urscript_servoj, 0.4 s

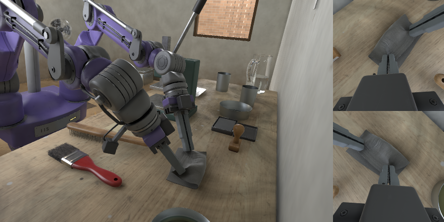R joints 10 39 98 33 64 -65, 685 -194 27, 40 40 -82, 70 -71 0, 3. L joints -18 38 100 10 49 -23, 672 -99 28, 46 -33 -82, -58 -81 0, 3. Torso joints 269. Camera 818 -569 325, -39 84 -38, 89 45 7
servoj([0.1797, 0.6880, 1.7176, 0.5741, 1.1104, -1.1295]) # right
rq_move(247) # right
servoj([-0.3199, 0.6719, 1.7414, 0.1776, 0.8540, -0.3971]) # left
rq_move(246) # left
set_torso([0.269])

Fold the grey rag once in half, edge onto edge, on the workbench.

servoj([0.1916, 0.7236, 1.7141, 0.5975, 1.1578, -1.2131]) # right
rq_move(215) # right
servoj([-0.3424, 0.6305, 1.8059, 0.0975, 0.8338, -0.2575]) # left
rq_move(214) # left
